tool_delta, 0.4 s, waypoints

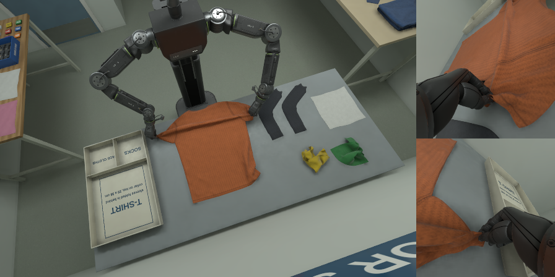R -438 1156 457, 0 100 0, -21 0 -98, 0, tips 13 36 105, 18 45 106, 3 42 107, -11 38 102, -23 39 92. L 215 1149 607, 0 100 0, 61 0 79, 0, tips 12 -34 104, 18 -42 106, 3 -39 106, -11 -38 103, -24 -40 92. Base. Camera 1187, -6 93 35, 100 7 0

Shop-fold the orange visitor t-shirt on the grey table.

R500500507500500500500t508544469i496473485m502484491r500500500l500500500 L497503511500500500500t507459471i496527484m502513491r500499500l500499500
